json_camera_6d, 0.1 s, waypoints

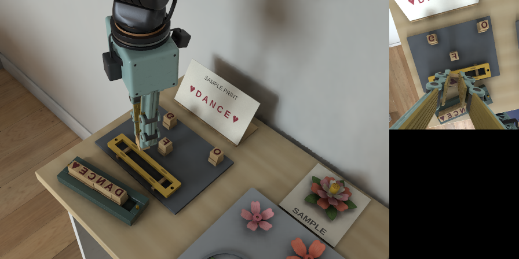R -97 5 821, -6 64 77, 42 71 -56, 19. Camera 727, 7 -65 -76
{"arm": {"position": [-0.097, 0.005, 0.821], "rotation": [0.905, -0.286, 0.314, 0.420, 0.712, -0.562], "gripper": 0.019}}

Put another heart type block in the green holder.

{"arm": {"position": [-0.104, 0.020, 0.807], "rotation": [0.969, -0.138, 0.205, 0.238, 0.748, -0.620], "gripper": 0.010}}
